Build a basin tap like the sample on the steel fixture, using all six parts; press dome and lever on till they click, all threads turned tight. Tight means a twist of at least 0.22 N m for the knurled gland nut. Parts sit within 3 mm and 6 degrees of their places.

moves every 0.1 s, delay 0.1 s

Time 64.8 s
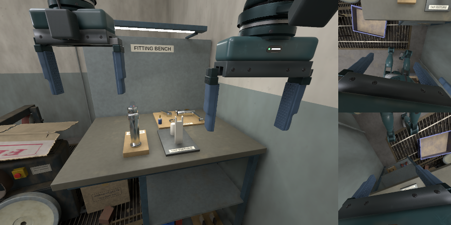C520 R531529302501600500400501498110e594493265 L461517316500600501600500502110e416485261 E498520

hold
B501499502
B503496506
B505492512
B508488518
B511484524
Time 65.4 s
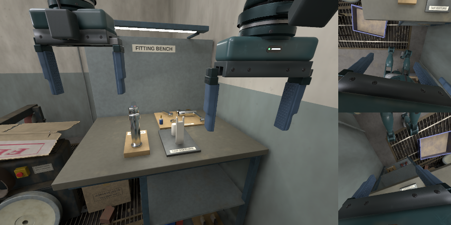C520 R531529302501600500400501498110e594493266 L461516316500600501600500502110e416485261 E498520

B514481530
B516478535
B518474540
B520471544
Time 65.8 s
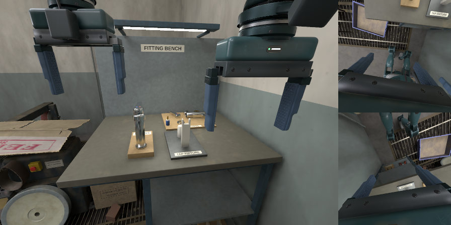C520 R531529302501600500400501498110e594493265 L461516316500600501600500502110e416485261 E498520

B522469549
B524467552
B526466554
B527464557
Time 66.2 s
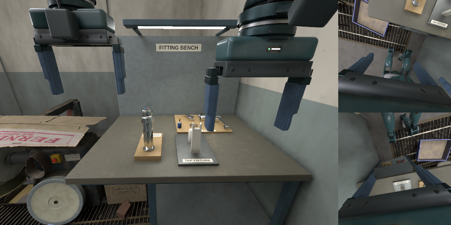C520 R531529302501600500400501498110e594493265 L461516316500600501600500502110e416485261 E498520

B528463559
B528462560
B528462561
B528462559
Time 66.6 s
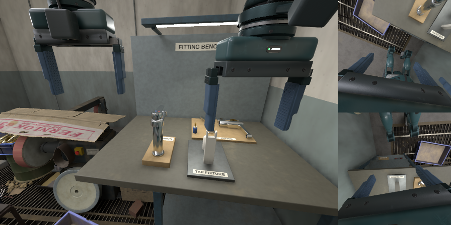C520 R531529302501600500400501498110e595493269 L461516316500600501600500502110e417485260 E498520

B528462559
B527464558
B525466555
B524467552
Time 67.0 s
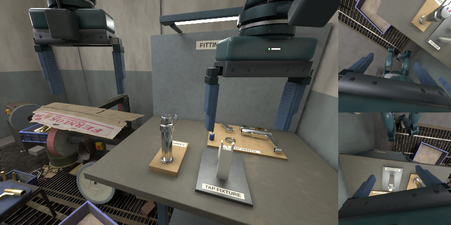C520 R531529302500600500400500498110e593493265 L461516316500600501600500502110e415485260 E498520

B523469548
B521471545
B519474541
B516477536
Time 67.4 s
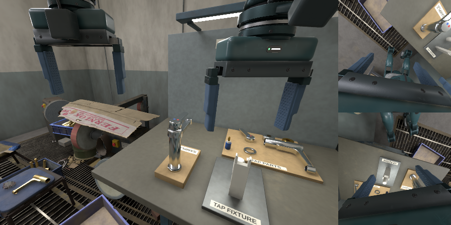C520 R531529302501600500400501498110e593493265 L461516316500600501600500502110e416485260 E498520

B514480531
B511484525
B508488519
B506492513
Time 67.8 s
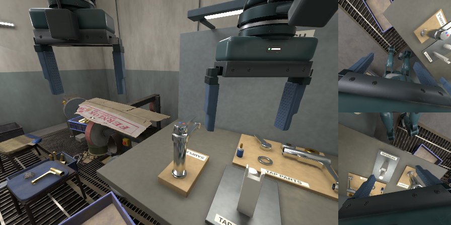C520 R531529302501600500400501498110e593493265 L461516316500600501600500502110e416485260 E498520

B503496507
hold
hold
hold
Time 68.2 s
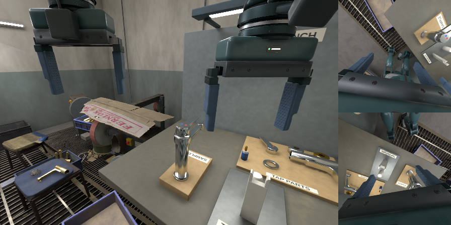C520 R531529302501600500400501498110e594493265 L461517316500600501600500502110e416485260 E498520

hold
E498500
E481503
E452509
E419515
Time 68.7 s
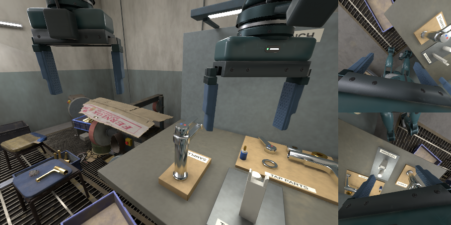C520 R530529303501600500400501496110e593493266 L459516315500600501600500504110e415485259 E497520

E396518
E391519
E408516
E441510
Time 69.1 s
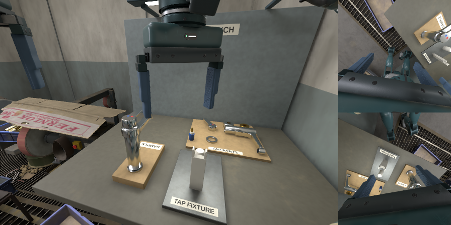C524 R499527309500600501409501460110e572491298 L429515294499600501592500540110e409483226 E476524

hold
hold
hold
hold
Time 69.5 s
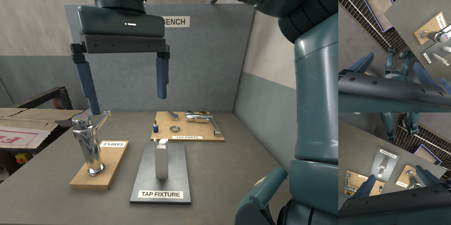C526 R483527307500600501419501442110e556490312 L417514279499600501582500558110e411483208 E464525

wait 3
R500500501500501500500
R498500505500505501500
R497501511499511502500
R496502516499516503500e501507508
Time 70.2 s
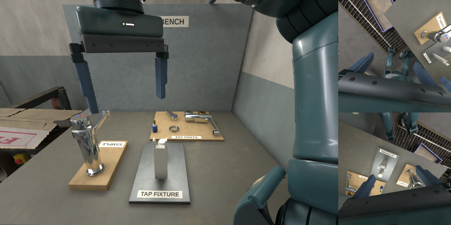C526 R482527308499600501416500446110e555490312 L417514279499600501581500558110e411483208 E464526

R495502522498521504500e501510511
R494503527498526504500e501511512
R494505533497532505500e502513513
R495507538497536505500e503514514
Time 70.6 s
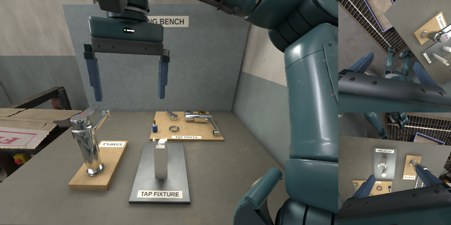C526 R480528319494600499403494477110e556494316 L417514279499600501581500558110e411483208 E464526

R497510543496540505500e504516514
R499512547495543505500e504517514
R503516550494546504500e505519515
R506519552494549503500e505520514
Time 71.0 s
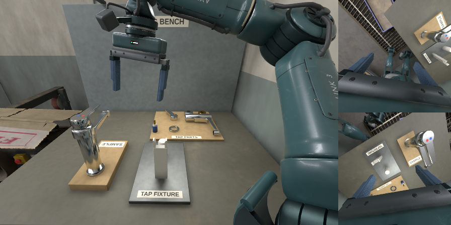C526 R479532337485599499408487536110e557500322 L417514279499600501581500558110e411483208 E464526

R510522553494550503500e506521514
R513524553494549502500e507521512
R517526551494548502500e507520511
R521529549494548501500e508520509
